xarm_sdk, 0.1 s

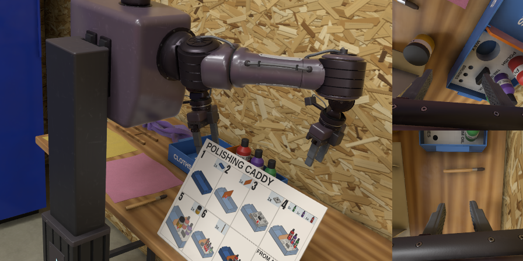R 472 -312 222, 0 21 -98, 100 0 0, 40. L 358 2 167, 7 -28 -96, 97 26 0, 83. Base. Camera -707 -1033 846, 64 66 -39, 74 -67 8
right.set_servo_cartesian([471.8, -312.0, 221.6, -179.9, -12.1, 90.1])
right.set_gripper_position(308)
left.set_servo_cartesian([358.3, 2.0, 166.5, -179.9, 16.6, 104.8])
left.set_gripper_position(644)
base.move(0.0, 0.0, 0.0)

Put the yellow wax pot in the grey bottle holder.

right.set_servo_cartesian([471.6, -311.8, 221.5, -179.9, -12.1, 90.1])
left.set_servo_cartesian([321.9, -8.5, 158.3, -179.8, 16.0, 96.6])
